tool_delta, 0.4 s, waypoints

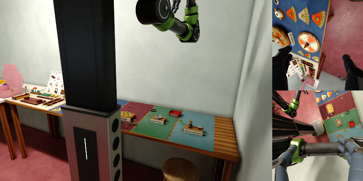R 172 -182 968, -29 96 0, 63 19 76, 107, tips 0 -63 146, 12 61 147, -12 61 147. L -451 393 1230, -19 88 44, -41 33 -85, 126, tips 0 75 145, 12 -74 147, -12 -74 147. Base. Camera 1441, 0 29 96, 100 0 0

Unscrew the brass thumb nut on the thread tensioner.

R492531514506525532464t500520498i500481497m500481497 L499500501 B500500500
